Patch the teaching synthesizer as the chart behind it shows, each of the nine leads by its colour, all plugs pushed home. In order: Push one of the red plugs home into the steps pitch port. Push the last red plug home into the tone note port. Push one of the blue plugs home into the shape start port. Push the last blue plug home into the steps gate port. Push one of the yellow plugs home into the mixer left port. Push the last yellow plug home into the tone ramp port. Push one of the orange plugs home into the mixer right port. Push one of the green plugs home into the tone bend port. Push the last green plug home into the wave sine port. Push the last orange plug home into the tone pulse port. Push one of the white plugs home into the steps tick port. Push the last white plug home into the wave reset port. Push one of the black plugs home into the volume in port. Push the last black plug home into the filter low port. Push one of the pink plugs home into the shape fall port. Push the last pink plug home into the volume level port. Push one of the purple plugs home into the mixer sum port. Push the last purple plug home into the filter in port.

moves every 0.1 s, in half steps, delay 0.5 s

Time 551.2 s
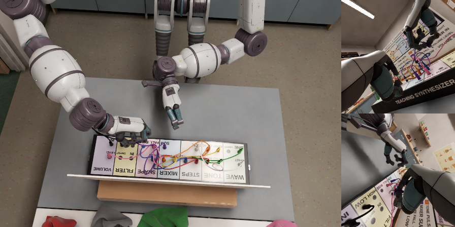C565 R476764343519591464595492530000t525545632i527572635m509556578e380693440 L510772362524562425488578561007t524461633i526422635m509445592e599772472

R491498492465496485500e490538542
R489502491466496484500t501504499e494542540
R488508492468496485500t501505498i500495497
R490522494474498488500t501506498i501494497
R492528493478498489500t501507497
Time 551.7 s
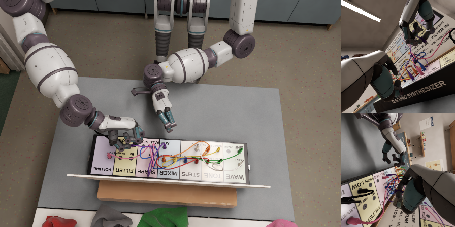C565 R473761338533574441592490539000t525545632i527572635m509556578e375700449 L505775360533556424485582555007t524461633i526422635m509445592e586774470

R497540495485498492500t501504498i501497498m500500499
R498554499493500496500t501504498i501496498e528560519
R500554500496502499500i500496498e528552514
R502546501e519534509
R498526499t499503499e510514501
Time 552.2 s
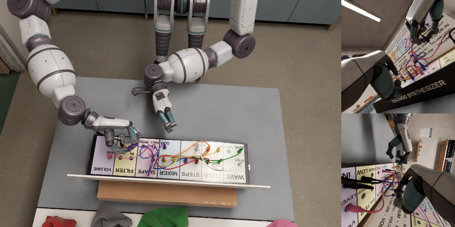C565 R470763335543550425589490544000t526545633i527572635m509556579e374712459 L505775360533556424485582555007t524461633i526422635m509445592e586774470

R500512500500500500500e503504500
hold
hold
hold
hold
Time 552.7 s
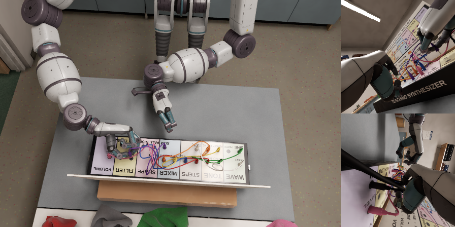C565 R470775334545545422589490545000t525545633i527572635m509556578e381725463 L505775361533556424485582555007t524461633i526422635m509445592e586774470

hold
R500492500
R500482500
R501476490500498500500
R503478481500496500500
R506490476500494500500
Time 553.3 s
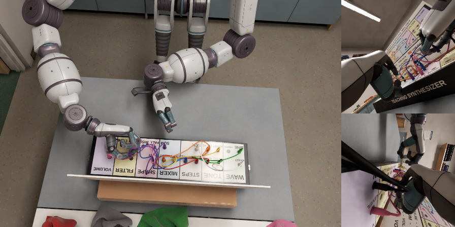C565 R470775334545545422589490545000t524545633i527572635m509556578e381725463 L505775360533556424485582555007t524461633i526422635m509445592e586774470

R504506474500494500500
R504520480
R501526490
R500526500
R499522502
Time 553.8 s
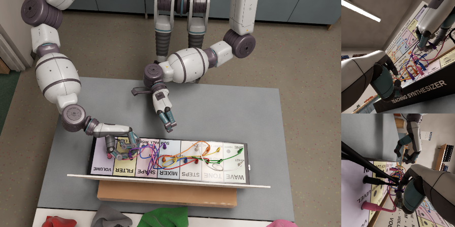C565 R470770331547545424587490548000t524545633i527572635m509556578e382724460 L505775361533556424485582555007t524461633i526422635m509445592e586774470

R499514502
R500506500t501505498i501495498m500500501
Ri501494497
Rt501507497i501493497
Rt501508497i501492497
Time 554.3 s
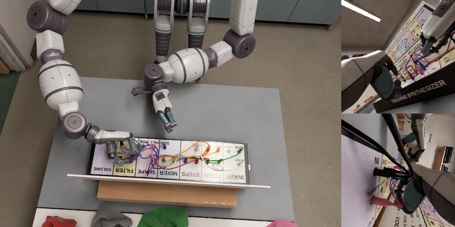C565 R471776329548544424587490549000t524545633i527572635m509556578e386727457 L505775361533556424485582555007t524461633i526422635m509445592e586774470

R499500502501500498500t502509496i502491496
R500502503504500498500
R502504504507500501500t502510495i502491495
R503504505507500501500
R503502505508500499500
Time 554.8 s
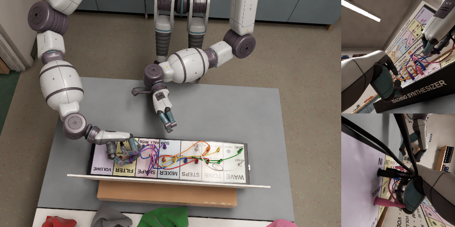C565 R471777329548545424587490549000t524545633i527571635m509556579e386727457 L505775360533556424485582555007t524461633i526422635m509445592e586774470

R503502505508500499500
R502502504508500499500
R502504507508500499500
R502504513508500499500
R502502515507500501500
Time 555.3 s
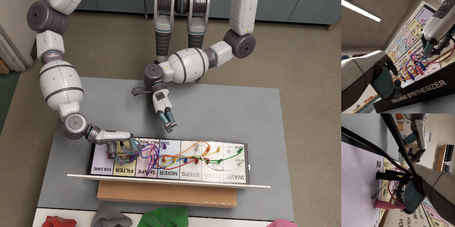C565 R472778330548549427587488549000t524545633i528571635m509556579e386727457 L505775360533556424485582555007t524461633i526422635m509445592e586774470

R500502518506500500500
R501500520
R500500516
R493496502
R488496492
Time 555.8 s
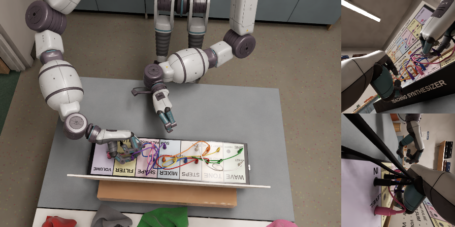C565 R472779333548555431587485548000t524545633i528571635m509556579e385725456 L505775360533556424485582555007t524461633i526422635m509445592e586774470

R489496488
R494498492
R497500495
hold
hold
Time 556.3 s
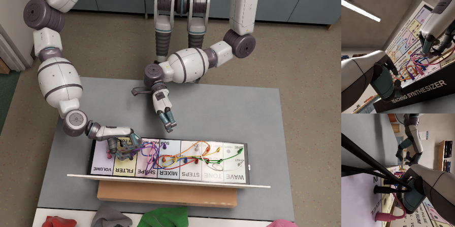C565 R471778335548556432586484548000t524545633i528571635m509556579e383724458 L505775361533556424485582555007t524461633i526422635m509445592e586774470

hold
R500506500
R500510500
R498514499
R498514499
R497512500
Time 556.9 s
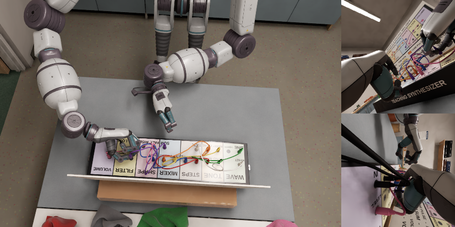C565 R470778333548556432587484547000t524545633i528571635m509556579e384724457 L505775361533556424485582555007t524461633i526422635m509445592e586774470

R496512499
hold
hold
hold
hold
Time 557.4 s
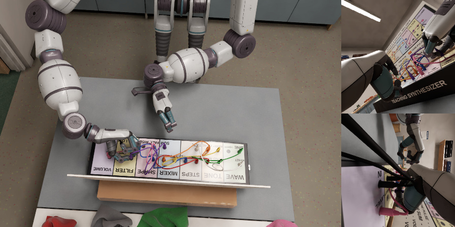C565 R470780333547556432587484548000t523546633i528571635m509556579e385725457 L505775361533556424485582555007t524461633i526422635m509445592e586774470

R498508499500500497500t503512494i502488494
R500506500t503513494
R500508500i502487494e499500502
R499510502e502502501
R499510502
R498510499
hold
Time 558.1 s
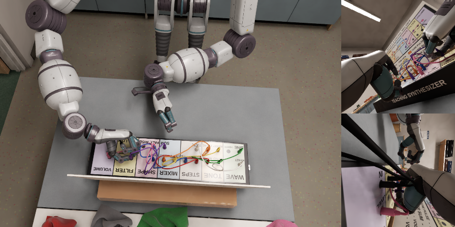C565 R470781333547557432587484547000t523546633i528571634m509556579e385725457 L505775361533556424485582555007t524461633i526422635m509445592e586774470

hold
hold
R500506500500500497500
R500502500500500500500t503509495i502492496m500499503
R500496500497500497500t502501498i500499499m500498509
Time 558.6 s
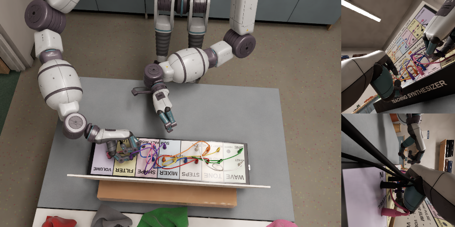C565 R470781333547557433587485547000t523546633i527570635m509556579e385725456 L505775361533556424485582555007t524461633i526422635m509445592e586774470

R500488500495500496500t502496500i499505501m500499508
R502480501493502496500t501495500i499506501m500499510
R500476500490502496500
R500488503t500496500m500500504
Rt500498500
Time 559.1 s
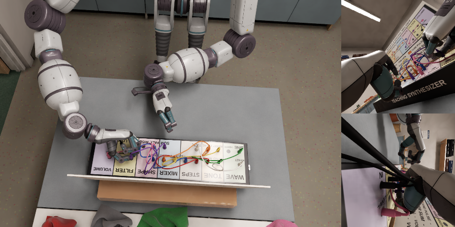C565 R470781333546558433587485547000t523545633i528571635m509555581e384724456 L505775361533556424485582555007t524461633i526422635m509445592e586774470

Rt500500501i500499500
Rt500501500
hold
hold
hold
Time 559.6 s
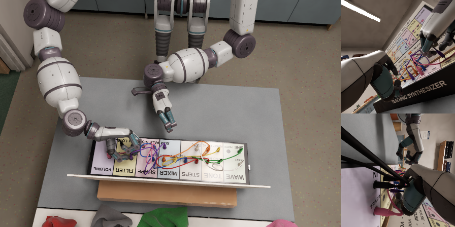C565 R470777334547553429587486547006t524540633i527577636m509554593e383725459 L505775361533556424485582555007t524461633i526422635m509445592e586774470

R502502501
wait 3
Rt500503500i500496500
R501502498t500504500i501495500
Rt500504500i501495500
Rt500504500i501495500
Rt500499500i500495500
Rt501505497i501493496m500500499
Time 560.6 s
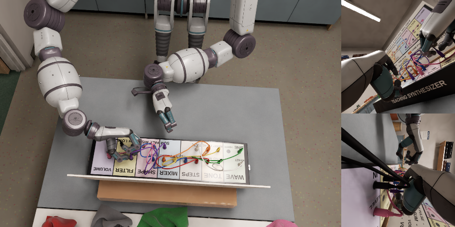C565 R471777334547553429587486547005t524540633i527576636m509554593e383725459 L505775360533556424485582555007t524461633i526422635m509445592e586774470

Rt501506497i501494496m500500497
R498504499t501505498i501497498m500500496
R498510499i501497499
R498516499t501505498m500500498
R498520499t501506498i500495498
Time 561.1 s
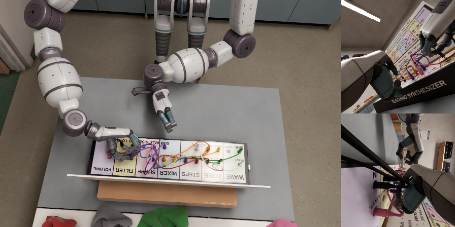C565 R471777333547553429587486547000t524543634i527569636m509554593e384725458 L505775360533556424485582555007t524461633i526422635m509445592e586774470

R497524497m500500499
R498526496t502507497i501494497m500500499
R498526496
hold
Rt504507498i501491497m500500499
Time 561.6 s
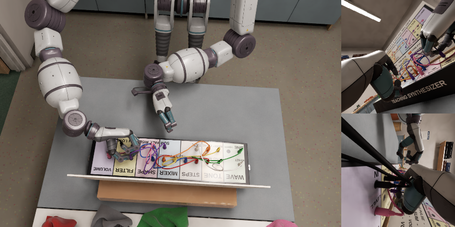C565 R471778333547553429587486547000t523544633i528568635m509554589e384725458 L505775361533556424485582555007t524461633i526422635m509445592e586774470

hold
Rt505508497i502490495m500500498
Ri502490495
R498508499500500497500t505505498i501494497m500500501e500500500
R500504500t504500500i500501499m500500505
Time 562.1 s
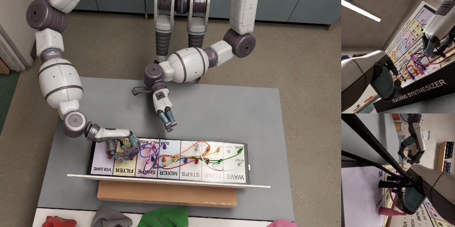C565 R470780333547554430587486547000t520545632i527570635m509554587e385726458 L505775361533557424485582555007t524461633i526422635m509445592e586774471

R503498500t504496501i499506500m500500503
R503494500t503495501i499506500m500500503
R503490500t503495502i499506501m500500503
R504488501i500502500m500500504
R503492500t502498501
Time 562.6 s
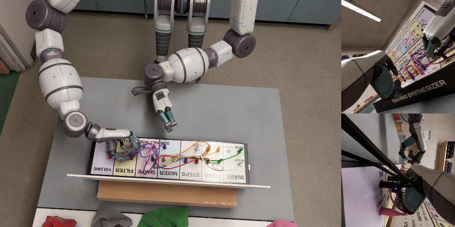C565 R470780333546554430587487547000t521545632i527570635m509554586e384725458 L505775361533556424485582555007t524461633i526422635m509445592e586774470

Rt501499500i500499500
R500500500498500499500t500501499
Rt499502499
hold
R500502500i500498500
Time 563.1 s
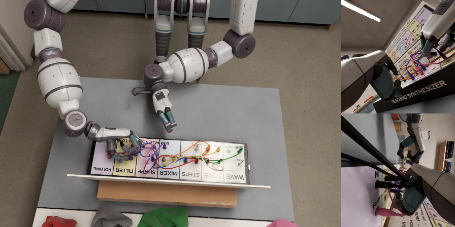C565 R471778333547554430587486547005t524540634i526577635m509554592e384725458 L505775360533556424485582555007t524461633i526422635m509445592e586774470

R500504500t500504500i501495500
R500504500
R500504500t500504500i501495500
Rt499503500i500495500
Rt499498500i500495500
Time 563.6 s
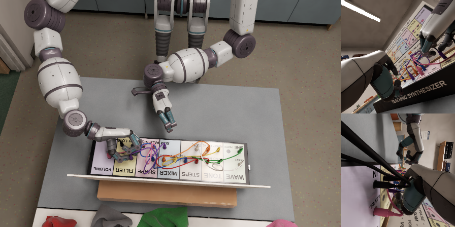C565 R471778333547553429587486547004t524541633i526575635m509554593e384725458 L505775360533556424485582555007t524461633i526422635m509445592e586774470

R500502500t500499500i500499500
R500504500t501508496i501492495m500500498
R498508499t503517492i503486491m500499496
R498512499t503522488i504481487
R498518499t504521489m500500496
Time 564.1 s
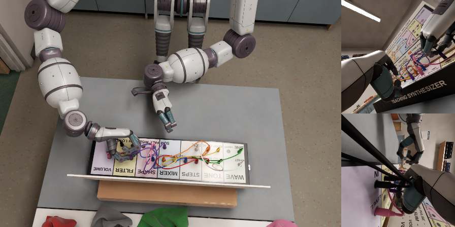C565 R471778333547553429587486547000t524545633i527569636m509554593e384725458 L505775360533556424485582555007t524461633i526422635m509445592e586774470

R498522499m500500496
R496524499m500500496
R496524499i504481489m500500496
hold
Rm500500496
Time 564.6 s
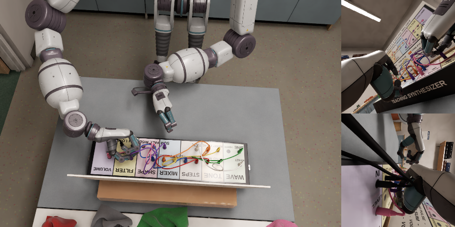C565 R471779333547553429587486547000t522547632i528567634m509554589e385726458 L505775361533556424485582555007t524461633i526422635m509445592e586774470

hold
Rt506518490i504482489m500500497
R498512499500500500500t505513494i503488493m500500501 L507496501
R499502502t504501499i500501499m500500508 L520492507e527498503
R502502501t503493501i499509501m499500511 L539484519e547498510
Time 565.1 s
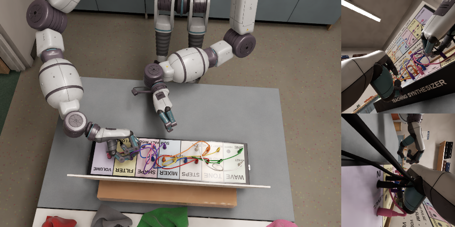C565 R471779333547553429587485547000t521547631i528567634m509554583e385726458 L505775361533556424485582555007t524461633i526422635m509445592e586774471

R502500501t503492501i499510501 L558478527
R498492509t502492502i499510502m500502504 L574478531
R491480513t501494502i499504501m500501503e482484511 L584478526
R486472519t501496501i499500500 L593480518e591478524
R483462525t500499500i500499500 L600484513e596472521
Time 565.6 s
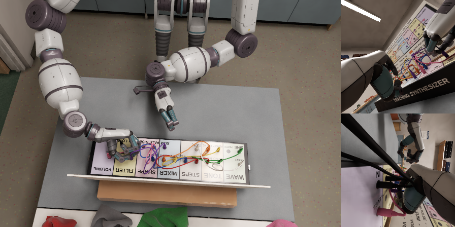C565 R471779333547553430587485547000t522546632i527569634m509553586e385726458 L508774362533557424485582555007t524461633i526422635m509445592e589774471

R482446529t499502500 L604484506e596468521
R481436534i500499500 L606488503e594466524
R481422534t500502500 L607484496e593460521
R484422534 L605486496e591454521
R489432530503502500500 L597490495e582454519
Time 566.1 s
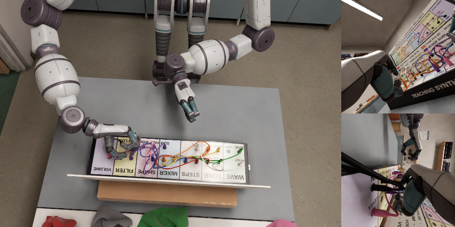C565 R468773337547553429587486547010t525536634i526578636m508554593e379722462 L532768369532556424485582555007t524461633i526422635m509445592e614769479

R491442529504504501500 L585490495e571458517
R489458530506508502500 L561496498501500498500e550468512
R486464531507512504500 L538496499
R484474536510518506500 L517498499
R483482541513522506500
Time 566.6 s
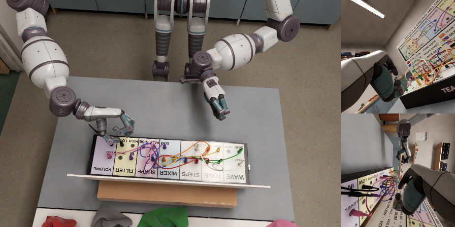C565 R464753346546553429588486546007t524539634i526577636m508554593e368710469 L560764369532556424485582555007t524461633i526422635m509445592e639758484

R480486544516526506500
R480488544517528507500
R480488544519528506500
R480490544519528503500
R480490544519530503500
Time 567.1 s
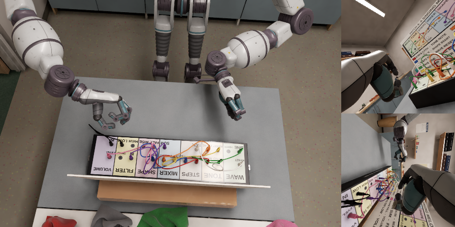C565 R459745355533561428594487532007t524539634i526577636m508554593e360698478 L569763368533557424486582555007t524461633i526422635m509445592e647753486

R480490544519530503500
R480490544520530502500
R479490542521530500500e489468528
R480490541520530499500e490470526
R478490540520530499500 L500500500
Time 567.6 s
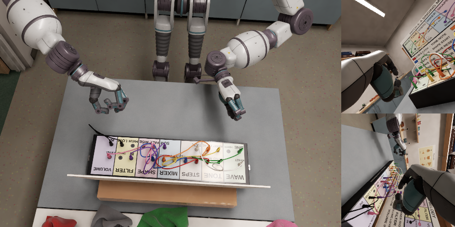C565 R454743365513573433599489507007t524539634i526577636m508554593e354686485 L569763368533557424486582555007t524461633i526422635m509445592e647753486

R477492541521530497500
R477490541520530496500
R481492537517528496500
R484492531514522496500
R487496521511516496500
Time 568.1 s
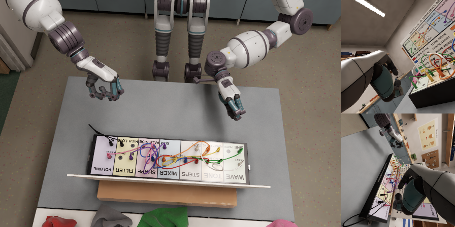C565 R447741377495584446597491478007t524539634i526577636m508554593e351676493 L569763369533557424486582555007t524461633i526422635m509445592e647753486

R492498512507510498500
R498500506
hold
hold
Rt500498500i500502500 L505490507t500502500i500498500
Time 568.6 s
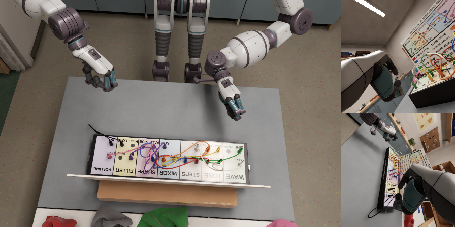C565 R441739387486591461588494454007t524539634i526577636m508554593e349672500 L569763369533557424486582555007t524461633i526422635m509445592e647753486

Rt500495500i500505500 L514476515t500506500i499495500
Rt500491500i499508500 L525454530t500510502i499491500
Rt500490499i499510499 L534438540t500511501i499490500e545462516
Rt500489501i498511500 L537428546t500511502i499490502e551454515
Rt499490506i498511506 L537428543t499510505i498490506e549454514
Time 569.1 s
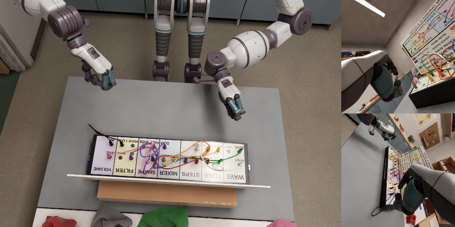C565 R441738389486592464587494451007t524539634i526578636m508554593e349671502 L569762369533557424486582555007t524461633i526422635m509445592e647753487

Rt498493506i498507506 L528448532e535466512
Rt497496504 L517468520t499503503e520480507
L509484508t500501501e509490502
hold
hold
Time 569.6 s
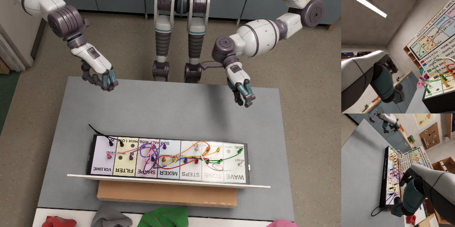C565 R441738389486592464587494451027t524525634i525591636m508554593e349671502 L577748378532557424486582555028t524475635i525409637m509445592e656746490

Rt502500500
hold
hold
hold
hold
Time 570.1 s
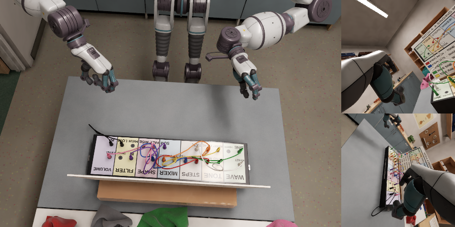C565 R441738389486592464587494451035t521520640i523596641m508554593e349671502 L580742382533557424486582556036t523480640i523403641m509445592e662740492

hold
hold
hold
hold
hold
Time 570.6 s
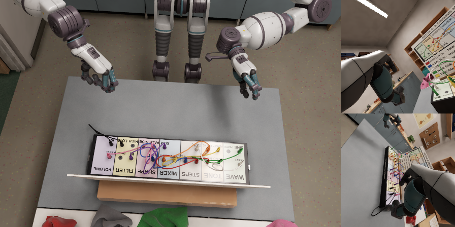C565 R441738389486592464587494451035t523520640i523596641m508554593e349671502 L580742382533557424486582555036t523480640i523403641m509445592e662740492

hold
hold
hold
hold
hold
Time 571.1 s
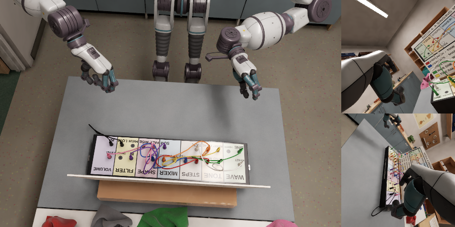C565 R441738389486592464587494451035t523520640i523596641m508554593e349671502 L580742382533557424486582555036t523480640i523403641m509445592e662740492

done
